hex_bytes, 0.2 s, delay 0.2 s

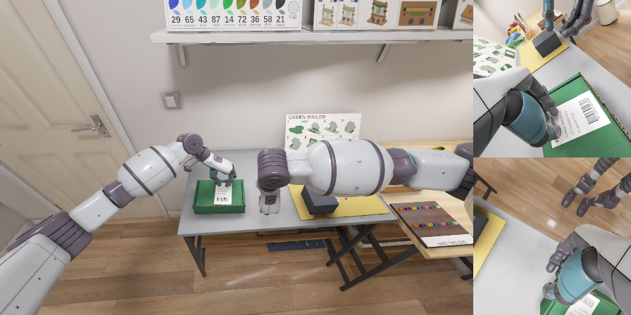R 113 551 399, -1 66 75, 1 75 -66, 20, tips 21 38 154, 30 78 154, 6 78 155. L -62 625 509, 1 100 1, -100 1 -5, 15, tips 22 -40 153, 30 -76 155, 6 -76 154. Base. Camera 1524, 0 67 74, 100 0 0

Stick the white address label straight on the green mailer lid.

800800800800800800D52800800800800800800800800800800800800800800800DF7800800800800800800800800800800800800
